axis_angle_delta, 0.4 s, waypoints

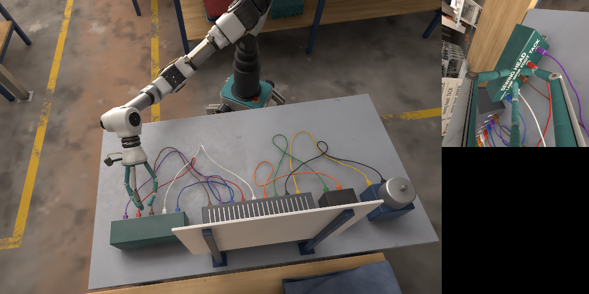R 84 -1007 112, 46 -64 -62, -36 51 -79, 28, tips 0 -21 199, 17 10 200, -18 10 200. Base. Camera 506 -1121 1039, -27 40 -87, 88 47 -6

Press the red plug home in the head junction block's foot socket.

position: -2.9 -1.9 -3.2; rotation: -0.56 0.34 -0.75 0.6; gripper: 2.8; thumb: 0.0 0.1 0.0; index: 0.0 0.0 0.0; middle: 0.0 0.0 0.0
base: 0.0 0.0 0.0
